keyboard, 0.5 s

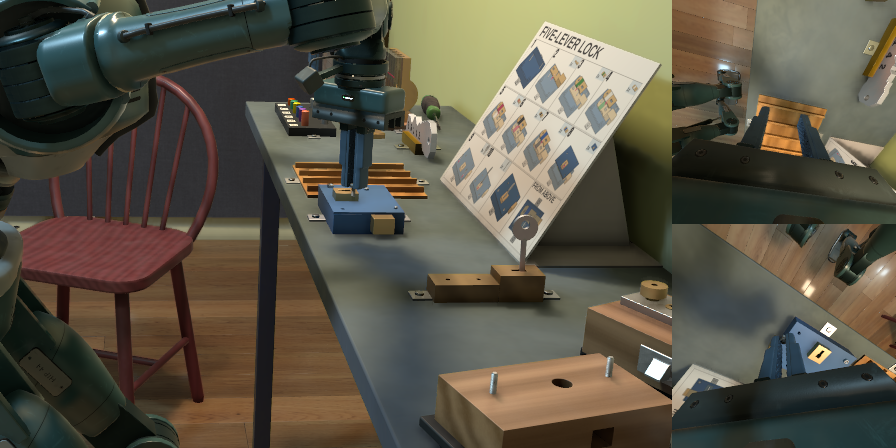R 43 359 1394, 1 100 -1, -81 1 58, 8. L 6 290 1779, 0 100 1, 99 0 16, 41. Base. Camera 438, 2 29 96, 100 -5 0

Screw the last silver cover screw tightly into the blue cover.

R> a9 f18 w17 q12 x7
